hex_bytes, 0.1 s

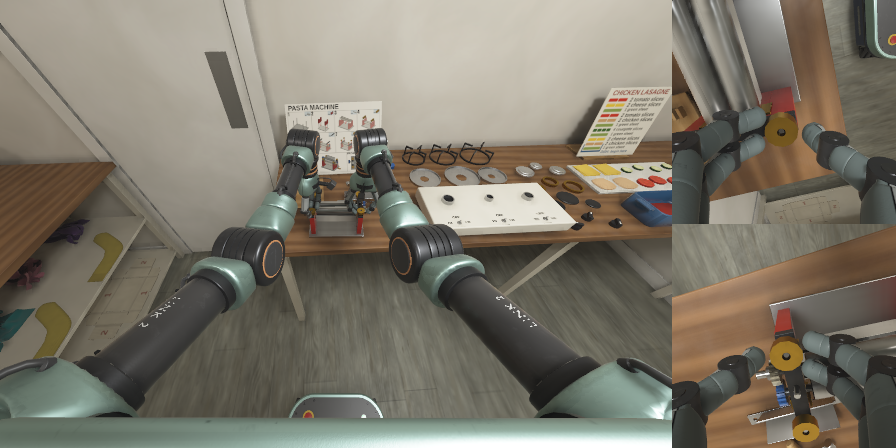R 85 540 531, 0 100 -1, -98 0 17, 28, tips 0 -23 145, 12 22 147, -12 21 146. L -81 539 529, 0 100 0, -28 0 -96, 27, tips 0 23 146, 12 -22 146, -12 -22 147. Base. Head 0 49. Camera 671, 0 76 65, 100 0 0

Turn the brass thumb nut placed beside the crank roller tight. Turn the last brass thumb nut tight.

7FB7FF800803802557C7B8008008008008008008008008008048017FC7FD800555C84800800800800800800800800800800800800800800
